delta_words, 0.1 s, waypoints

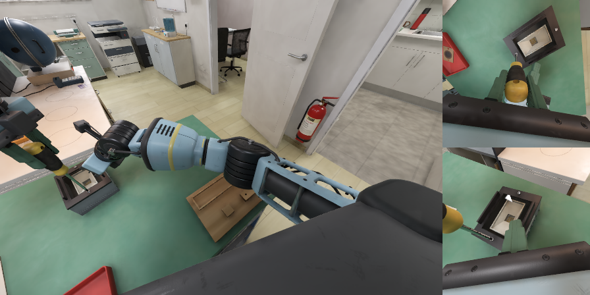R -406 380 282, -77 63 8, 11 1 99, 0. L -412 264 219, 0 100 -1, -6 1 100, 33. Base. Head -18 47. Camera 499, 0 73 69, 100 0 0

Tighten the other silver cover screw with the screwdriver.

R right 0 open 1 L left 1 down 4 near 2 cw 43 tipright 1 close 33 B500500500 E501500
